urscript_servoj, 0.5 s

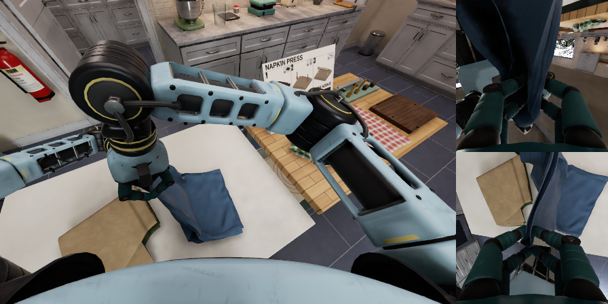R joints 89 -10 -70 98 -85 96 -11, 251 169 317, -13 23 -97, 48 -84 -26, 0, tips 19 -10 130, 19 6 127, -19 5 128, -19 -5 128. L joints 69 67 -97 81 -6 97 -29, 378 229 232, -38 -92 3, 92 -38 4, 0, tips 18 8 128, 19 -8 129, -19 -10 130, -19 6 128. Torso joints 711. Base. Head 0 54. Camera 126 3 621, 58 0 -81, 0 -100 0
servoj([1.5493, -0.1703, -1.2169, 1.7062, -1.4881, 1.6682, -0.1984]) # right
rq_move(255) # right
set_thumb([0.019, -0.010, 0.130]) # right
set_index([0.019, 0.006, 0.127]) # right
set_middle([-0.019, 0.005, 0.128]) # right
set_ring([-0.019, -0.005, 0.128]) # right
servoj([1.2054, 1.1696, -1.6942, 1.4187, -0.1091, 1.6852, -0.5127]) # left
rq_move(255) # left
set_thumb([0.018, 0.008, 0.128]) # left
set_index([0.019, -0.008, 0.129]) # left
set_middle([-0.019, -0.010, 0.130]) # left
set_ring([-0.019, 0.006, 0.128]) # left
set_torso([0.711])
set_base([0.000, 0.000, 0.0000])
set_head([0.0003, 0.9488])

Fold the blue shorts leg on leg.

servoj([1.5874, -0.1902, -1.2295, 1.6854, -1.4765, 1.6591, -0.1718]) # right
set_thumb([0.019, 0.012, 0.117]) # right
set_index([0.019, -0.021, 0.109]) # right
set_middle([-0.019, -0.022, 0.109]) # right
set_ring([-0.019, 0.022, 0.109]) # right
servoj([1.2024, 1.1642, -1.6911, 1.4032, -0.1059, 1.6999, -0.5220]) # left
set_thumb([0.018, -0.010, 0.118]) # left
set_index([0.019, 0.021, 0.109]) # left
set_middle([-0.019, 0.022, 0.108]) # left
set_ring([-0.019, -0.022, 0.108]) # left
set_torso([0.715])
set_base([0.000, 0.000, -0.0004])
set_head([-0.0022, 0.9484])
